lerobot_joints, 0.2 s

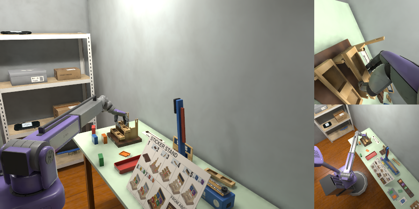R joints -46 88 311 -45 -80 41, 710 492 102, 0 -47 -88, 100 1 0, 30, tips 15 22 122, 21 68 123, 4 67 123, -13 60 119, -28 62 108. Torso joints 616. Base. Camera -25 -949 797, 55 77 -31, 82 -58 1
{"j1.pos": -46.1, "j2.pos": 87.9, "j3.pos": 310.7, "j4.pos": -44.8, "j5.pos": -79.7, "j6.pos": 41.5, "grip.pos": 33, "thumb_x.pos": 15.1, "thumb_y.pos": 21.7, "thumb_z.pos": 122.1, "index_x.pos": 20.6, "index_y.pos": 67.5, "index_z.pos": 123.2, "middle_x.pos": 4.3, "middle_y.pos": 66.7, "middle_z.pos": 123.4, "ring_x.pos": -12.7, "ring_y.pos": 60.1, "ring_z.pos": 119.3, "little_x.pos": -27.8, "little_y.pos": 62.3, "little_z.pos": 107.6, "t1.pos": 616.2, "forward.pos": 0.0, "left.pos": 0.0, "turn_left.pos": 0.0}

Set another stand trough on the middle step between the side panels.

{"j1.pos": -46.2, "j2.pos": 87.5, "j3.pos": 310.1, "j4.pos": -44.8, "j5.pos": -79.3, "j6.pos": 41.8, "grip.pos": 17, "thumb_x.pos": 16.6, "thumb_y.pos": 47.2, "thumb_z.pos": 114.0, "index_x.pos": 20.0, "index_y.pos": 52.5, "index_z.pos": 119.2, "middle_x.pos": 4.7, "middle_y.pos": 56.1, "middle_z.pos": 119.6, "ring_x.pos": -12.7, "ring_y.pos": 60.0, "ring_z.pos": 119.3, "little_x.pos": -27.7, "little_y.pos": 63.2, "little_z.pos": 107.6, "t1.pos": 616.2, "forward.pos": 0.1, "left.pos": 0.0, "turn_left.pos": 0.0}
